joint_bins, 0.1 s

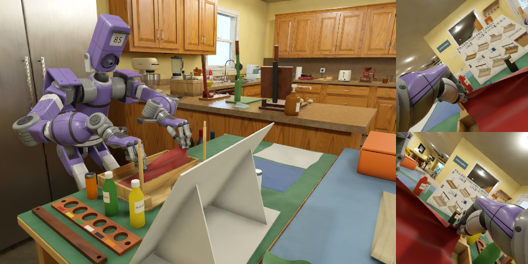R joints 91 48 -54 88 26 -44 46, 730 -266 95, 50 1 -86, 86 1 50, 0, tips 14 40 126, 25 49 125, 6 49 127, -10 43 56. L joints 109 7 -77 74 10 -70 74, 728 -55 115, 50 1 -86, -86 -1 -50, 0, tips 15 -40 126, 25 -48 125, 8 -49 127, -10 -43 56. Torso joints 319. Base. Camera 1352 -762 424, -60 76 -26, 78 62 1

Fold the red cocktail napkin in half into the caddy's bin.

127 128 128 127 127 129 128 0 128 128 128 128 128 128 128 128 128 128 128 128 127 128 128 128 127 128 129 0 128 128 128 128 128 128 128 128 128 128 128 128 128 128 128 128
